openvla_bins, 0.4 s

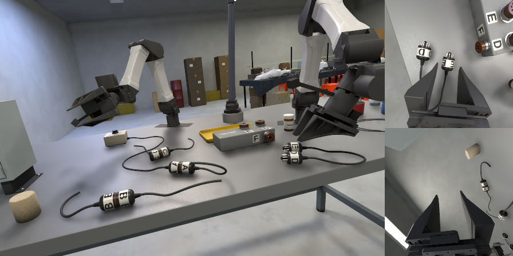R -345 -32 604, 1 31 -95, 41 87 28, 50. L 290 18 555, -37 86 34, 23 -27 94, 48. Camera 250, -12 -96 -26

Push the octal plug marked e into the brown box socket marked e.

128 128 128 128 128 128 169 127 150 135 129 127 127 162
